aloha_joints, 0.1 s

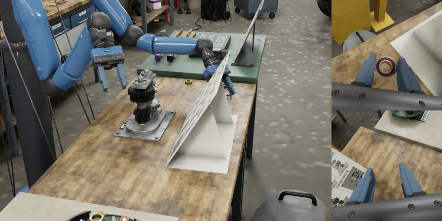R joints 8 6 139 -33 -105 -154, 460 -390 255, 42 -59 -68, -82 -58 0, 48. L joints -3 32 61 33 -59 131, 740 78 65, 53 -50 -68, -68 -73 0, 41. Torso joints 683. Base. Camera 948 -1503 734, -26 87 -43, 96 27 -2
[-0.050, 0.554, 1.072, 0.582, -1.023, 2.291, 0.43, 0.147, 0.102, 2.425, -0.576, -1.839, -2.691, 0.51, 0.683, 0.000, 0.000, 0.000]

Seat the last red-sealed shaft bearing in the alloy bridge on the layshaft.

[-0.033, 0.461, 1.329, 0.643, -1.271, 2.219, 0.33, 0.149, 0.102, 2.425, -0.574, -1.838, -2.691, 0.51, 0.683, 0.000, 0.000, 0.000]
